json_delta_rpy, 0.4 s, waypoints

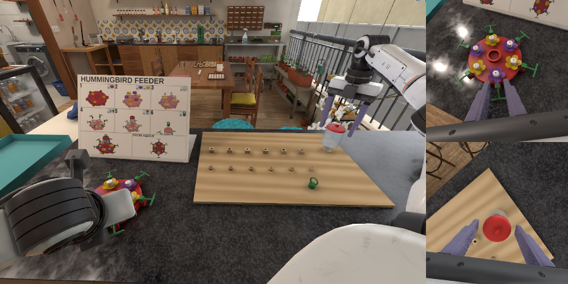R 288 -760 111, 0 0 -100, -100 -4 0, 82. L 479 -37 54, 55 -12 -82, -22 -98 0, 30. Base. Head -40 34. Camera 138 -57 438, 63 -53 -56, -65 -76 0

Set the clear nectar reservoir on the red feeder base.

{"right": {"position": {"x": -0.1, "y": 0.0, "z": -10.7}, "rotation": {"roll": 0.0, "pitch": -0.1, "yaw": 0.0}}, "left": {"position": {"x": 4.7, "y": -0.6, "z": -10.9}, "rotation": {"roll": 0.0, "pitch": -0.1, "yaw": 0.0}}, "head": {"pan": 0.1, "tilt": 0.0}}
